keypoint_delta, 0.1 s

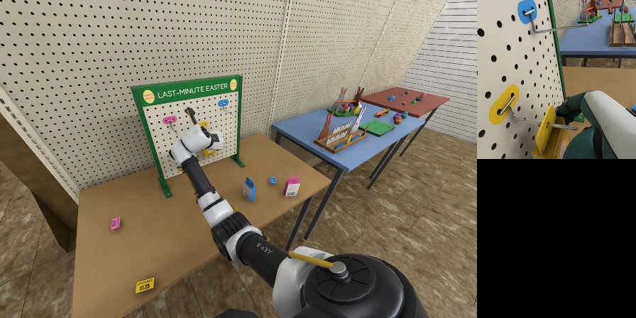R -119 418 658, -40 72 57, 83 1 56, 52, tips 15 14 124, 24 80 125, 7 80 125, -10 42 56, -22 41 51. Base. Head -41 35. Camera 1438, 2 61 79, 100 -3 0

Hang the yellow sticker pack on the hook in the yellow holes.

R498500503513500508489499491t501512499i499494500m500494499r499500501l501499501 B500500500
